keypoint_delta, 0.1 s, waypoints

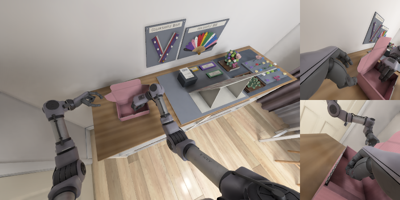R -104 676 302, -36 92 -16, -87 -39 -28, 0, tips 15 44 123, 21 53 126, 5 48 124, -11 40 61, -27 38 55. L -329 573 314, 77 63 2, -3 7 -100, 39, tips 15 -20 124, 23 -74 125, 5 -74 125, -11 -40 66, -27 -38 59. Base. Camera 1490, 0 87 49, 100 0 0

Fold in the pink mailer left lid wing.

R500499499500501502500501501t500500499i500498499m500501501r500500498l500500500 L494512509512489505503491515t500500500i500501500m500498500r500500500l500501500 B501499500
